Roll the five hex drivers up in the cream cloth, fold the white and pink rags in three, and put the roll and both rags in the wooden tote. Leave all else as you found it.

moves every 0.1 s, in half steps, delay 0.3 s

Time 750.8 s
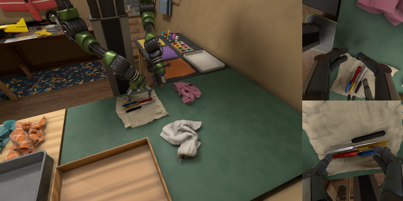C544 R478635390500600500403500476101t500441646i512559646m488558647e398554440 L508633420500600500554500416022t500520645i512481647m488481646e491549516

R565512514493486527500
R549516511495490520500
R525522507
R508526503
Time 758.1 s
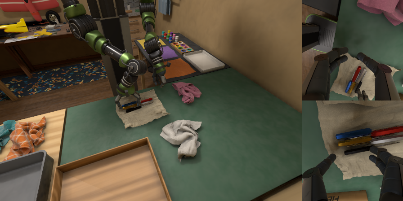C544 R464636379500600500595500531082t500450646i512549646m488548647e414550430 L508633420500600500554500416022t500520645i512481647m488481646e491549516

R498500506500450500500
R500500506500452500500
R501502509500452500500
R504502508498452499500
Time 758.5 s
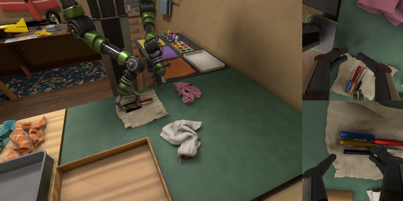C544 R464636380500600500583500556082t500450646i512549646m488548647e410551434 L508633420500600500554500416022t500520645i512481647m488481646e491549516

R503502510498452499500
R504500508498452499500
R501502509500452500500
R502502507500452500500
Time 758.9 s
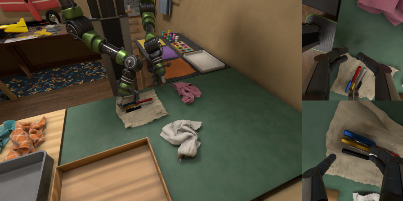C544 R464637381500600500564500577082t500450646i512549646m488548647e406553437 L508633420500600500554500416022t500520645i512481647m488481646e491549516

R502502507500452500500
R504502508500452500500
R504502508500452500500
R503502510500452500500
